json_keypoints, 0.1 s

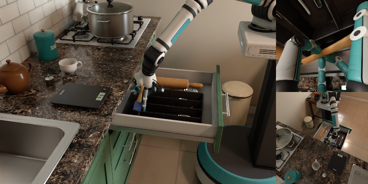R 628 354 71, 30 -25 -92, 95 10 28, 15, tips 0 -16 132, 101 -33 139, 8 12 132, -10 13 133, -93 -30 143. Camera 376 1493 788, 19 -83 -52, -98 -22 -1
{"arm": {"points": [592.3, 384.1, 181.1, 611.2, 352.4, 65.6, 644.9, 356.1, 75.5], "thumb": [0.0, -16.5, 132.3], "index": [101.3, -33.1, 139.0], "middle": [8.1, 11.9, 131.7], "ring": [-9.7, 12.9, 132.7], "little": [-93.0, -30.0, 142.8]}}

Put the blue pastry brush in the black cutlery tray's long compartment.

{"arm": {"points": [592.6, 384.3, 170.7, 618.5, 353.4, 57.2, 638.2, 355.5, 63.0], "thumb": [0.0, -13.3, 130.3], "index": [102.4, -33.5, 138.4], "middle": [7.4, 9.1, 130.1], "ring": [-9.7, 10.9, 130.7], "little": [-93.1, -30.0, 142.7]}}
